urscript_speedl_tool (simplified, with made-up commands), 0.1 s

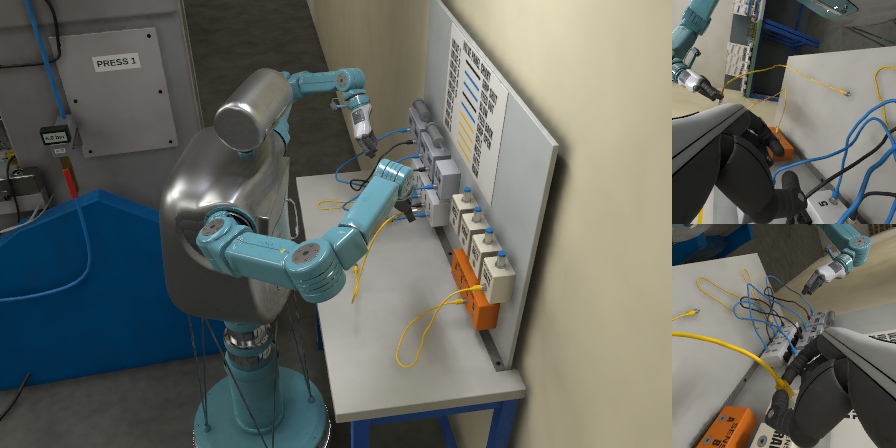R 157 925 1233, 43 90 6, -14 0 99, 2, tips 17 34 106, 18 58 108, 6 45 62. L 94 978 1607, 50 87 -6, 12 0 99, 12, tips 17 -28 106, 17 -66 108, 7 -44 74. Base. Camera 1245, -1 61 79, 100 2 0

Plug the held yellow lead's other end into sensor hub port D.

right: speedl(in_tool([0.000, 0.000, 0.000, 0.00, 0.00, 0.00]), a=5)
right: rq_move(253)
right: set_thumb([0.000, 0.000, 0.000])
right: set_index([0.000, 0.000, 0.000])
right: set_middle([0.000, 0.000, 0.000])
left: speedl(in_tool([0.000, 0.000, 0.000, 0.00, 0.00, 0.00]), a=5)
left: rq_move(223)
left: set_thumb([0.000, 0.000, 0.000])
left: set_index([0.000, 0.000, 0.000])
left: set_middle([0.000, 0.000, 0.000])
set_base([0.000, 0.000, 0.00])
